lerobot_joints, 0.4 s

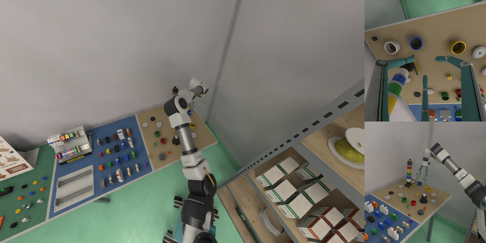R joints 142 39 94 80 59 73 -24, 299 -819 117, 18 3 -98, -2 100 3, 64, tips 0 -39 200, 33 19 199, -34 19 199. Torso joints 233. Base. Head -74 53. Camera 130 -82 947, 17 -57 -80, -96 -28 0
{"j1.pos": 141.6, "j2.pos": 38.8, "j3.pos": 93.6, "j4.pos": 79.6, "j5.pos": 59.1, "j6.pos": 73.5, "j7.pos": -23.6, "grip.pos": 37, "thumb_x.pos": 0.0, "thumb_y.pos": -38.7, "thumb_z.pos": 199.5, "index_x.pos": 33.1, "index_y.pos": 19.3, "index_z.pos": 199.2, "middle_x.pos": -33.6, "middle_y.pos": 19.1, "middle_z.pos": 199.1, "t1.pos": 233.1, "forward.pos": 0.0, "left.pos": 0.0, "turn_left.pos": 0.0, "pan.pos": -73.8, "tilt.pos": 52.9}

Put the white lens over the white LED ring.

{"j1.pos": 136.9, "j2.pos": 52.6, "j3.pos": 97.1, "j4.pos": 58.8, "j5.pos": 65.6, "j6.pos": 69.4, "j7.pos": -16.8, "grip.pos": 37, "thumb_x.pos": 0.0, "thumb_y.pos": -38.4, "thumb_z.pos": 199.6, "index_x.pos": 33.0, "index_y.pos": 19.2, "index_z.pos": 199.2, "middle_x.pos": -34.0, "middle_y.pos": 19.3, "middle_z.pos": 199.2, "t1.pos": 233.1, "forward.pos": 0.1, "left.pos": -0.1, "turn_left.pos": 0.0, "pan.pos": -73.7, "tilt.pos": 52.9}
